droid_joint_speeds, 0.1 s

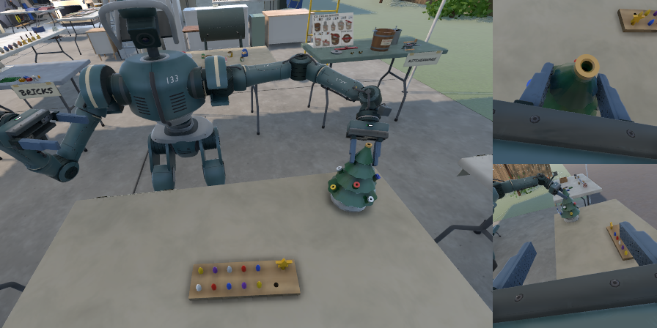R joints 39 29 8 116 -70 88 -25, 401 -154 370, 12 98 -14, 99 -12 3, 110. L joints 64 99 -71 71 -39 56 -65, 426 640 188, 71 -28 -64, -36 -93 0, 55. Torso joints 314. Base. Camera 922 237 659, -75 6 -66, 11 99 -4

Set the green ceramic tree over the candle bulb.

[0.00, 0.00, 0.00, 0.00, 0.00, 0.00, 0.00, 0.00, -0.01, -0.03, -0.04, -0.03, 0.04, -0.03, -0.05, 0.59, 0.000, 0.000, 0.000, 0.00]
